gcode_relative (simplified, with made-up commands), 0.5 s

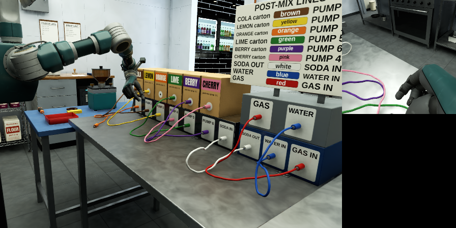R 535 -183 990, 19 -62 -76, -95 -30 1, 14, tips 15 27 124, 15 68 125, 6 43 74, -10 40 66, -22 39 59. Base. Camera -219 -1124 1195, 70 68 -23, 70 -71 3

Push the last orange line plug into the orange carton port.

G91 G1 X-44.7 Y57.6 Z-22.5 A0.0 B0.0 C-20.9 S14.2
